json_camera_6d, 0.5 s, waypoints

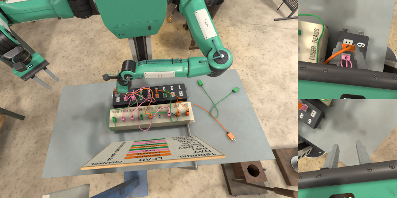R -441 -76 621, 27 56 78, -65 70 -28, 38. L -179 -38 777, -44 44 78, -9 -89 45, 24. Camera 818, -7 -44 -90
{"right": {"position": [-0.441, -0.076, 0.621], "rotation": [0.709, 0.435, -0.555, -0.653, 0.702, -0.283], "gripper": 0.038}, "left": {"position": [-0.179, -0.038, 0.777], "rotation": [-0.892, -0.130, -0.433, -0.087, -0.890, 0.447], "gripper": 0.024}}

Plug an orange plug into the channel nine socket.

{"right": {"position": [-0.440, -0.076, 0.621], "rotation": [0.709, 0.435, -0.555, -0.653, 0.702, -0.284], "gripper": 0.038}, "left": {"position": [-0.194, -0.026, 0.818], "rotation": [-0.888, -0.134, -0.440, -0.087, -0.891, 0.446], "gripper": 0.000}}
